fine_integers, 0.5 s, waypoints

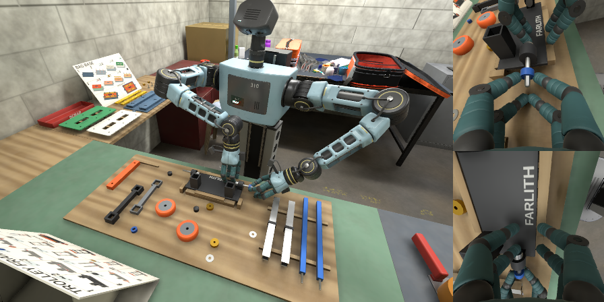R 370 79 57, 11 9 -99, -97 -21 -13, 24, tips 19 -20 131, 19 20 132, -19 20 131, -19 -20 132. L 369 185 40, 34 -73 -60, -94 -22 -26, 15, tips 18 14 131, 19 -17 131, -19 -7 130, -19 6 130. Base. Camera 940 383 652, -70 -41 -58, -52 86 3
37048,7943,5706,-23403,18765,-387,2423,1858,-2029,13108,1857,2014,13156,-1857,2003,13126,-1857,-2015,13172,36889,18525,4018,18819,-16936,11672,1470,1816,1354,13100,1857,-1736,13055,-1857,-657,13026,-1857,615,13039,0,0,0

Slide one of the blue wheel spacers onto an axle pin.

37031,7966,5697,-23412,18761,-387,2424,1863,-2026,13104,1857,2070,13160,-1857,2009,13121,-1857,-1915,13072,37198,17074,4026,18816,-16929,11678,0,1816,1048,13001,1857,-1210,12930,-1857,-228,12830,-1857,199,12851,8,10,-4
